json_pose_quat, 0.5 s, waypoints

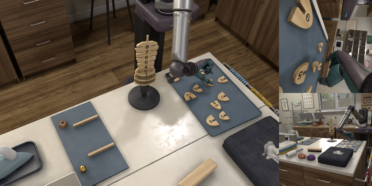R 527 -59 929, 53 61 -59, -75 66 0, 35, tips 15 12 124, 15 81 125, 6 43 75, -10 40 67, -21 39 60. Base. Camera 1198 -876 1950, -56 35 -75, 51 86 1
{"arm": {"position": [0.527, -0.059, 0.929], "rotation": [0.414, -0.368, 0.811, 0.190], "gripper": 0.035, "thumb": [0.015, 0.012, 0.124], "index": [0.015, 0.081, 0.125], "middle": [0.006, 0.043, 0.075], "ring": [-0.010, 0.040, 0.067], "little": [-0.021, 0.039, 0.060]}, "base": [0.000, 0.000, 0.000]}

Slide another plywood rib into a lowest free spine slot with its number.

{"arm": {"position": [0.527, -0.057, 0.892], "rotation": [0.402, -0.409, 0.793, 0.207], "middle": [0.006, 0.043, 0.074], "ring": [-0.010, 0.041, 0.066]}}
